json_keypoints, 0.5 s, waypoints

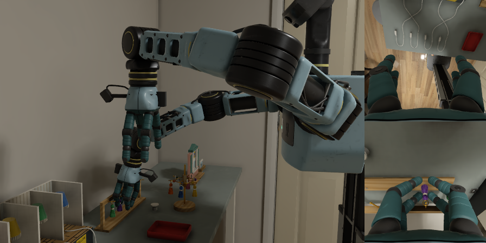R 610 -118 868, 20 -3 -98, 13 99 0, 10, tips 19 -13 131, 19 13 131, -19 13 131, -19 -13 131. L 453 255 1131, 0 0 -100, 0 -100 0, 112, tips 19 66 131, 19 -66 131, -19 -66 131, -19 66 131. Base. Camera 267 1004 1290, 14 -98 -13, -99 -14 1
{"right": {"points": [585.1, -114.5, 985.5, 607.6, -132.8, 868.1, 611.4, -103.3, 868.0], "thumb": [18.6, -12.8, 131.0], "index": [18.6, 13.2, 131.0], "middle": [-18.6, 12.6, 131.2], "ring": [-18.6, -13.1, 131.2]}, "left": {"points": [453.3, 254.9, 1250.7, 453.2, 188.9, 1130.8, 453.1, 320.6, 1130.6], "thumb": [18.6, 66.1, 131.0], "index": [18.6, -66.1, 131.0], "middle": [-18.6, -66.1, 131.0], "ring": [-18.6, 66.1, 131.0]}, "base": [0.0, 0.0, 0.000]}

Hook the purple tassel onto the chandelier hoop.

{"right": {"points": [576.1, -113.2, 991.0, 599.3, -126.6, 873.6, 601.8, -106.8, 873.5], "thumb": [18.6, -8.0, 129.3], "index": [18.6, 6.0, 128.4], "middle": [-18.6, 5.5, 128.7], "ring": [-18.6, -6.1, 128.6]}, "left": {"points": [453.2, 254.7, 1250.7, 453.2, 188.8, 1130.7, 453.1, 320.5, 1130.7]}, "base": [0.1, 0.1, 0.000]}
